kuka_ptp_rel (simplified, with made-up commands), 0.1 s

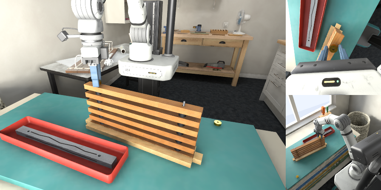R joints -5 30 99 0 51 71, 605 46 217, 1 0 -100, -91 -41 0, 36. Torso joints 546. Base. Camera 1041 370 429, -84 -30 -45, -34 94 1

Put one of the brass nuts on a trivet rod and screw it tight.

PTP_REL {A1 -0.01, A2 0.12, A3 -0.27, A4 -0.03, A5 0.44, A6 -11.86}
